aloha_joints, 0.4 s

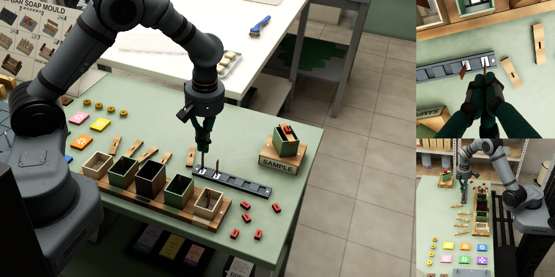R joints -37 79 36 98 -14 53 -88, 478 -168 98, 1 0 -100, -52 85 -1, 3. Torso joints 793. Base. Camera -326 -527 847, 71 31 -63, 42 -91 3
[-0.638, 1.372, 0.633, 1.712, -0.238, 0.920, -1.530, 0.03, 0.793, 0.000, 0.000, 0.000]

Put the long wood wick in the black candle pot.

[-0.636, 1.370, 0.628, 1.711, -0.240, 0.926, -1.532, 0.00, 0.793, 0.000, 0.000, 0.000]
